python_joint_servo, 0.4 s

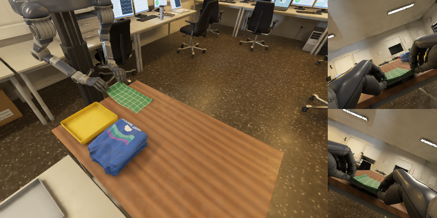R joints -4 -45 -15 101 0 29 2, 320 -59 843, 70 32 -63, 67 1 74, 0, tips 15 38 124, 21 54 125, 5 51 126, -12 47 121, -28 49 109. L joints -19 -43 -12 101 23 32 -13, 319 58 843, 70 -35 -62, -67 -1 -75, 0, tips 16 -42 123, 22 -55 125, 4 -54 125, -13 -49 122, -28 -52 109. Torso joints 607. Base. Camera 1228 -529 1514, -46 57 -68, 77 64 1
right.servo_j([-0.066, -0.789, -0.257, 1.771, -0.004, 0.513, 0.034])
right.gripper.move(0.000)
right.move_thumb(0.015, 0.038, 0.124)
right.move_index(0.021, 0.054, 0.125)
right.move_middle(0.005, 0.051, 0.126)
right.move_ring(-0.012, 0.047, 0.121)
right.move_little(-0.028, 0.049, 0.109)
left.servo_j([-0.326, -0.746, -0.207, 1.761, 0.397, 0.560, -0.231])
left.gripper.move(0.000)
left.move_thumb(0.016, -0.042, 0.123)
left.move_index(0.022, -0.055, 0.125)
left.move_middle(0.004, -0.054, 0.125)
left.move_ring(-0.013, -0.049, 0.122)
left.move_little(-0.028, -0.052, 0.109)
torso.move(0.607)
base.move(0.000, 0.000, 0.000)

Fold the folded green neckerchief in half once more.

right.servo_j([-0.056, -0.877, -0.274, 1.920, 0.000, 0.363, 0.021])
right.move_thumb(0.016, 0.045, 0.122)
right.move_index(0.020, 0.051, 0.123)
right.move_middle(0.005, 0.048, 0.124)
left.servo_j([-0.260, -0.836, -0.238, 1.911, 0.426, 0.403, -0.278])
left.move_thumb(0.017, -0.054, 0.118)
left.move_index(0.021, -0.046, 0.122)
left.move_middle(0.004, -0.050, 0.123)
